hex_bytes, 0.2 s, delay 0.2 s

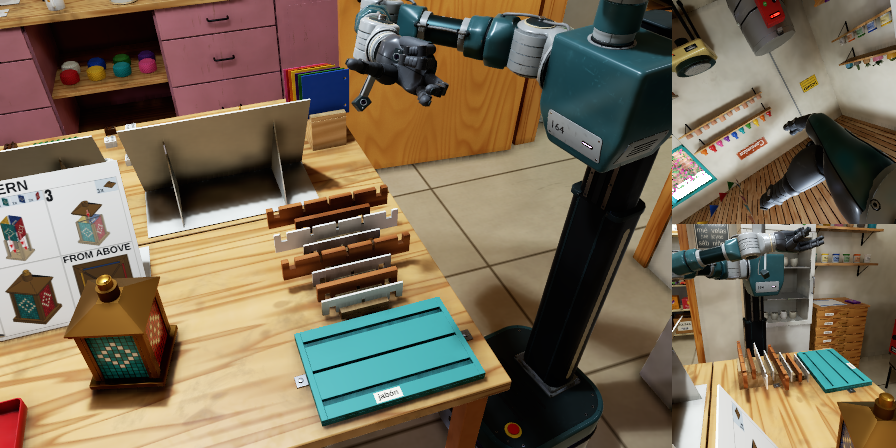R 67 342 715, -40 -35 -85, 86 19 -48, 96, tips 15 -12 123, 23 106 124, 6 106 125, -10 41 66, -21 39 60. Base. Camera 849, -2 64 76, 100 3 0

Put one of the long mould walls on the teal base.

8FA72D8AEA4CA8FB3B000800800800800800800800800800800800800800800800800800800
